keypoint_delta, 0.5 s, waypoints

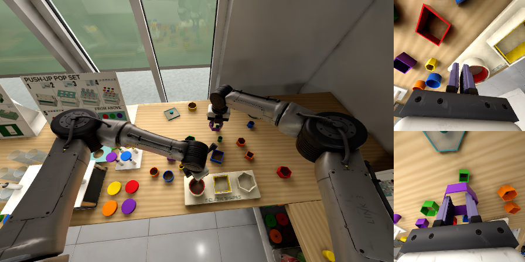R 98 531 391, 0 100 0, 100 0 -9, 27. L -5 553 153, 0 100 0, 57 0 -82, 7. Base. Camera 628, 0 84 54, 100 0 0

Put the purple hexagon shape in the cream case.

R500500500496500501505500500 L500500500503500496498500503 B500500465
